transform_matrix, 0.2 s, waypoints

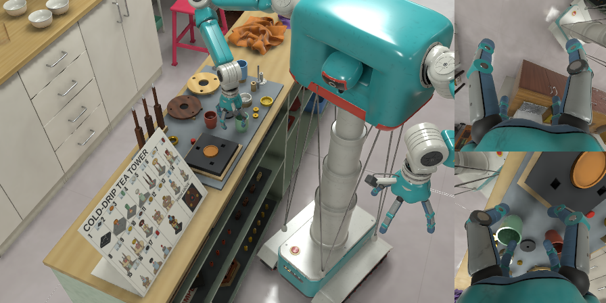R 250 -345 906, 1 0 -100, 23 -97 0, 80, tips 0 -50 124, 44 0 123, 0 44 123, -45 0 123. L 405 399 1213, 0 0 -100, 0 -100 0, 126, tips 0 73 123, 73 0 123, 0 -73 123, -73 0 123. Base. Camera 1105 620 2118, -44 -52 -73, -73 69 -5
right matrix: 0.973 0.230 0.011 0.250 0.230 -0.973 0.005 -0.345 0.012 -0.002 -1.000 0.906; gripper: 0.080; thumb: 0.000 -0.050 0.124; index: 0.044 0.000 0.123; middle: 0.000 0.044 0.123; ring: -0.045 0.000 0.123
left matrix: 1.000 0.001 -0.004 0.405 0.001 -1.000 0.000 0.399 -0.004 0.000 -1.000 1.213; gripper: 0.126; thumb: 0.000 0.073 0.123; index: 0.073 0.000 0.123; middle: 0.000 -0.073 0.123; ring: -0.073 0.000 0.123
base: 0.000 0.000 0.000

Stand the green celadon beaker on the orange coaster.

right matrix: 0.963 0.268 0.006 0.210 0.268 -0.963 0.001 -0.350 0.006 0.001 -1.000 0.906; gripper: 0.072; thumb: 0.000 -0.045 0.124; index: 0.042 0.000 0.123; middle: 0.000 0.042 0.123; ring: -0.042 0.000 0.123
